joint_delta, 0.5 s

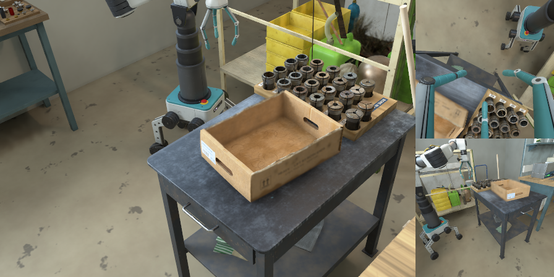R joints 107 87 -81 127 102 -106 -25, 418 -439 1009, 1 0 -100, 40 92 0, 100, tips 0 -56 200, 49 28 199, -49 28 200. Torso joints 294. Base. Camera 1142 -1823 1771, -40 67 -62, 89 45 -8

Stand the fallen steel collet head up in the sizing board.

R499500501497504496499501t500500500i500500500m500500500 B500500500
